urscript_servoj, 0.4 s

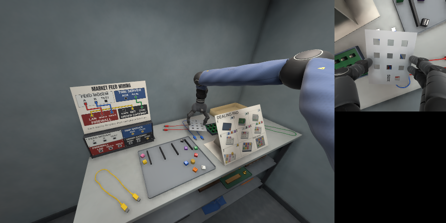R joints 113 20 -121 75 -73 27 54, 922 -138 99, -2 1 -100, -1 100 1, 96, tips 0 -59 177, 15 59 178, -15 59 179. Torso joints 550. Base. Camera 148 8 594, 88 11 -46, 12 -99 0
servoj([1.9678, 0.3416, -2.1089, 1.3155, -1.2750, 0.4760, 0.9347])
rq_move(94)
set_thumb([0.000, -0.059, 0.177])
set_index([0.015, 0.059, 0.178])
set_middle([-0.015, 0.059, 0.179])
set_torso([0.550])
set_base([0.000, 0.000, 0.0000])

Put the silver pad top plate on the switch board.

servoj([1.9561, 0.3976, -2.1405, 1.2162, -1.2901, 0.4839, 1.3352])
rq_move(119)
set_thumb([0.000, -0.049, 0.177])
set_index([0.015, 0.052, 0.179])
set_middle([-0.015, 0.053, 0.179])
set_base([0.000, 0.000, 0.0001])
